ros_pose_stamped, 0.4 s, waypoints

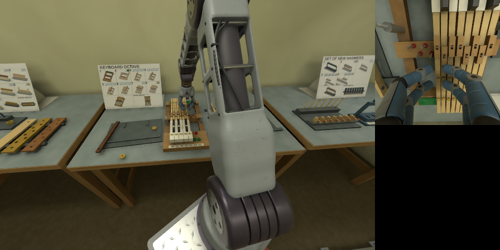R 844 -241 85, 6 -3 -100, 51 86 0, 19, tips 19 -17 146, 18 18 146, -18 17 146, -18 -17 147. Base. Head -35 43. Camera 289 142 542, 60 -42 -68, -58 -82 0
pose: {position: {x: 0.8439, y: -0.2411, z: 0.0852}, orientation: {x: 0.262, y: 0.964, z: -0.009, w: 0.031}}
gripper: {position: 0.0185}
thumb: {thumb_x: 0.0187, thumb_y: -0.0169, thumb_z: 0.1462}
index: {index_x: 0.0184, index_y: 0.0176, index_z: 0.1463}
middle: {middle_x: -0.0184, middle_y: 0.0174, middle_z: 0.1463}
ring: {ring_x: -0.0184, ring_y: -0.0175, ring_z: 0.1467}
base: {forward: 0.0000, left: 0.0000, turn_left: 0.000}
head: {pan: -0.614, tilt: 0.742}

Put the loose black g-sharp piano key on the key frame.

pose: {position: {x: 0.8293, y: -0.2535, z: 0.1062}, orientation: {x: 0.262, y: 0.965, z: -0.008, w: 0.030}}
gripper: {position: 0.0138}
thumb: {thumb_x: 0.0187, thumb_y: -0.0161, thumb_z: 0.1463}
index: {index_x: 0.0184, index_y: 0.0152, index_z: 0.1459}
middle: {middle_x: -0.0184, middle_y: 0.0149, middle_z: 0.1459}
ring: {ring_x: -0.0184, ring_y: -0.0146, ring_z: 0.1461}
